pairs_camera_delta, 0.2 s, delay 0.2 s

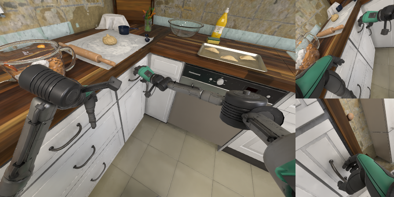R -58 -137 746, -37 2 93, -63 -74 -23, 39, tips 15 20 124, 21 74 125, 4 74 125, -13 74 121, -27 76 109. L -190 44 407, -6 71 70, 30 68 -67, 96, tips 15 12 123, 21 -106 124, 4 -106 125, -13 -107 122, -28 -104 102. Camera 457, 6 -71 -70

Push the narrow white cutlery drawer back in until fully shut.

R: position x=+29 y=+5 z=-56 rotation rx=+0.0 ry=-0.2 rz=-0.1 grip=+44 thumb thumb_x=+0 thumb_y=-24 thumb_z=+0 index index_x=+0 index_y=+22 index_z=+0 middle middle_x=+0 middle_y=+23 middle_z=+0 ring ring_x=+0 ring_y=+24 ring_z=+0 little little_x=+0 little_y=+21 little_z=-3 | L: position x=+1 y=+0 z=-1 rotation rx=+0.1 ry=-0.1 rz=+0.0
